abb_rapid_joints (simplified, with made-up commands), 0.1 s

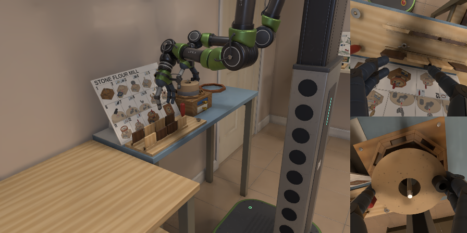R joints -13 9 83 36 -78 110, 525 -56 964, -1 -2 -100, -18 -98 2, 111, tips 0 -63 145, 12 65 147, -12 65 147. L joints -7 -3 97 -39 -102 -82, 433 245 960, 0 0 -100, -12 99 0, 68, tips 0 43 145, 12 -42 147, -12 -42 146. Torso joints 834. Base. Camera -346 1155 1387, 58 -72 -38, -79 -61 -3
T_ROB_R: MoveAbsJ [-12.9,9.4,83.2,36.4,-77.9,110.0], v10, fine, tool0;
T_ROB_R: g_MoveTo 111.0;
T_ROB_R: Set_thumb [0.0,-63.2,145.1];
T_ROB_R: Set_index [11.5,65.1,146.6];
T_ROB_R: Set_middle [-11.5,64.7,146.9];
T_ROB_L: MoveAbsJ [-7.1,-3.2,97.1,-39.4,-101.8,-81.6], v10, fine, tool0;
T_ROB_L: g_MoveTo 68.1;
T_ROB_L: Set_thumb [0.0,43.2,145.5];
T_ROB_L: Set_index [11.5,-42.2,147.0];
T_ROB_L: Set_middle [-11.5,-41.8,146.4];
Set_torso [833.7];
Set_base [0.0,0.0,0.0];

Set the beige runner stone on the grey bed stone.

T_ROB_R: MoveAbsJ [-13.0,9.2,83.3,36.3,-77.3,110.1], v20, fine, tool0;
T_ROB_R: g_MoveTo 97.1;
T_ROB_R: Set_thumb [0.0,-52.2,147.1];
T_ROB_R: Set_index [11.5,56.0,148.7];
T_ROB_R: Set_middle [-11.5,55.7,148.9];
T_ROB_L: MoveAbsJ [-1.1,-1.1,93.2,-39.7,-96.5,-85.1], v300, fine, tool0;
T_ROB_L: g_MoveTo 68.2;
T_ROB_L: Set_thumb [0.0,43.0,145.5];
T_ROB_L: Set_index [11.5,-42.3,146.9];
T_ROB_L: Set_middle [-11.5,-41.9,146.3];
Set_base [0.2,-0.1,0.0];
